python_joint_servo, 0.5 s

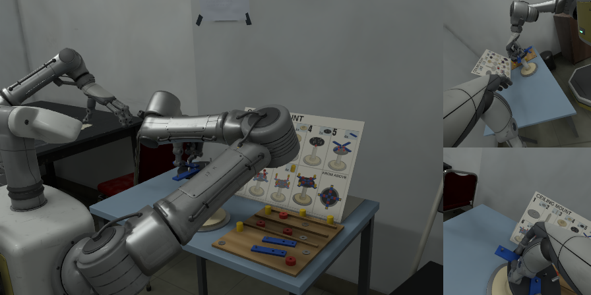R joints 110 40 -75 121 73 -83 108, 550 91 168, 3 16 -99, 100 6 4, 6, tips 17 35 123, 18 66 124, 7 48 68, -11 46 61. L joints 81 99 -47 95 136 -91 -39, 509 449 234, 0 0 -100, -36 93 0, 104, tips 6 35 118, 25 -136 118, 7 -137 118, -12 -138 114. Torso joints 473. Base. Camera -252 -830 611, 68 66 -31, 68 -73 -5
right.servo_j([1.914, 0.705, -1.300, 2.115, 1.277, -1.452, 1.877])
right.gripper.move(0.006)
right.move_thumb(0.017, 0.035, 0.123)
right.move_index(0.018, 0.066, 0.124)
right.move_middle(0.007, 0.048, 0.068)
right.move_ring(-0.011, 0.046, 0.061)
left.servo_j([1.414, 1.725, -0.824, 1.652, 2.381, -1.583, -0.685])
left.gripper.move(0.104)
left.move_thumb(0.006, 0.035, 0.118)
left.move_index(0.025, -0.136, 0.118)
left.move_middle(0.007, -0.137, 0.118)
left.move_ring(-0.012, -0.138, 0.114)
torso.move(0.473)
base.move(0.000, 0.000, 0.000)

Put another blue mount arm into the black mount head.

right.servo_j([1.916, 0.706, -1.298, 2.114, 1.280, -1.453, 1.874])
right.gripper.move(0.009)
right.move_thumb(0.017, 0.032, 0.123)
right.move_index(0.019, 0.068, 0.124)
right.move_middle(0.007, 0.048, 0.070)
right.move_ring(-0.011, 0.045, 0.063)
left.move_thumb(0.006, 0.035, 0.117)
